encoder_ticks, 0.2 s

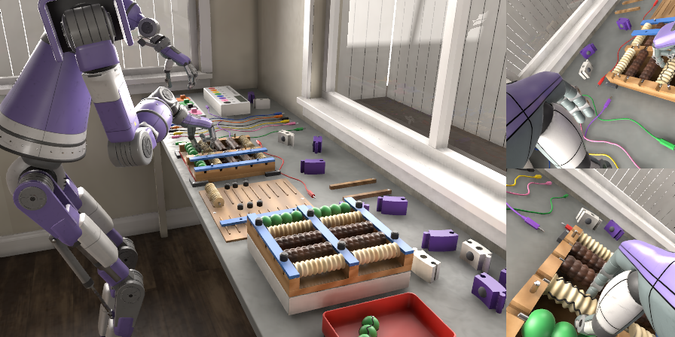R joints 31 -1 -64 100 -34 -84 62, 377 113 39, 18 0 -98, 98 -1 18, 14, tips 15 25 124, 15 66 126, 6 44 74, -10 40 66. L joints 58 107 -63 126 96 -25 -14, 350 358 196, 0 0 -100, -86 51 0, 61, tips 15 -9 124, 21 -85 125, 4 -85 125, -12 -85 122. Torso joints 467. Base. Camera 31 -1388 611, 30 87 -39, 95 -33 -1
2402,2032,1325,3184,1657,1097,2759,14,15,25,124,15,66,126,6,44,74,-10,40,66,2706,3265,1330,3482,3138,1766,1887,61,15,-9,124,21,-85,125,4,-85,125,-12,-85,122,467,0,0,2048

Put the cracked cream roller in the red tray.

2402,2032,1326,3194,1659,1090,2752,0,16,41,120,17,50,121,6,44,71,-10,40,63,2707,3266,1330,3483,3138,1766,1887,61,15,-9,124,21,-85,125,4,-85,125,-12,-84,122,467,0,0,2048
